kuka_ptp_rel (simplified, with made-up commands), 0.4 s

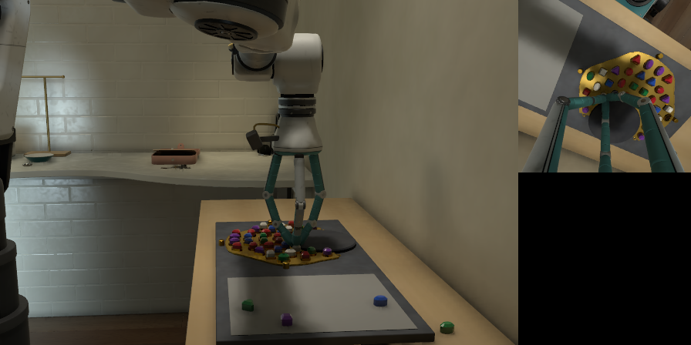R joints 86 9 -101 104 80 -81 0, 476 123 36, 1 0 -100, -11 99 0, 0, tips 0 -2 197, 6 4 200, -4 5 200. Torso joints 336. Base. Camera 469 -741 301, -6 98 -17, 100 6 0

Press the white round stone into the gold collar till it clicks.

PTP_REL {A1 1.42, A2 0.34, A3 1.31, A4 1.15, A5 1.54, A6 -1.27, A7 0.35}
